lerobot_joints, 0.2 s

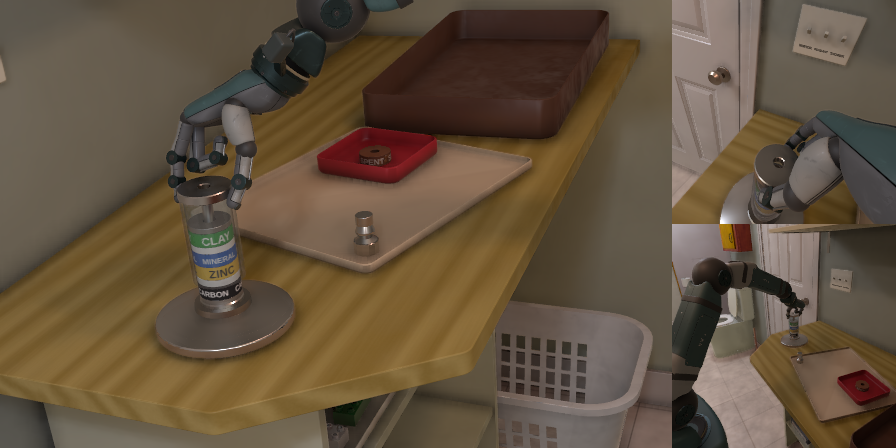R joints -15 29 84 21 42, 721 217 157, 14 46 -88, 96 -29 0, 34, tips 15 13 124, 15 79 126, 6 45 63. Torso joints 530. Base. Camera 374 1159 565, 20 -89 -42, -98 -17 -10
{"j1.pos": -15.4, "j2.pos": 29.3, "j3.pos": 84.2, "j4.pos": 21.0, "j5.pos": 41.9, "grip.pos": 36, "thumb_x.pos": 15.1, "thumb_y.pos": 12.5, "thumb_z.pos": 124.2, "index_x.pos": 14.9, "index_y.pos": 79.0, "index_z.pos": 125.5, "middle_x.pos": 6.1, "middle_y.pos": 44.6, "middle_z.pos": 63.0, "t1.pos": 529.8, "forward.pos": 0.0, "left.pos": 0.0, "turn_left.pos": 0.0}

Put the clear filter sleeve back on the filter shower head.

{"j1.pos": -15.4, "j2.pos": 29.5, "j3.pos": 84.4, "j4.pos": 20.7, "j5.pos": 41.9, "grip.pos": 20, "thumb_x.pos": 16.3, "thumb_y.pos": 29.5, "thumb_z.pos": 122.1, "index_x.pos": 16.8, "index_y.pos": 62.6, "index_z.pos": 123.3, "middle_x.pos": 6.1, "middle_y.pos": 44.7, "middle_z.pos": 63.0, "t1.pos": 529.8, "forward.pos": -0.1, "left.pos": 0.0, "turn_left.pos": 0.0}
